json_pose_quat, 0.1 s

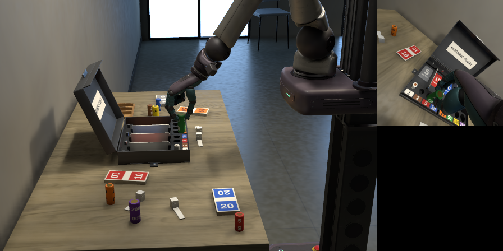R 484 63 122, 1 0 -100, 100 -1 1, 17, tips 15 30 124, 24 61 125, 6 62 125, -11 43 56, -22 42 51. Base. Camera 529 1523 671, -4 -93 -37, -100 5 -1
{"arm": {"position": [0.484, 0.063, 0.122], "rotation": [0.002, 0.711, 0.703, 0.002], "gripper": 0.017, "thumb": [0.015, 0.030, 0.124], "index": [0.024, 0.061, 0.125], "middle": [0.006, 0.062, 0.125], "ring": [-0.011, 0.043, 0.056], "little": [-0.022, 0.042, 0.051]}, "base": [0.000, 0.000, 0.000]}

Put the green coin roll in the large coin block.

{"arm": {"position": [0.493, -0.020, 0.119], "rotation": [0.006, 0.711, 0.703, 0.003], "gripper": 0.002, "thumb": [0.017, 0.042, 0.120], "index": [0.022, 0.055, 0.123], "middle": [0.005, 0.055, 0.122]}}
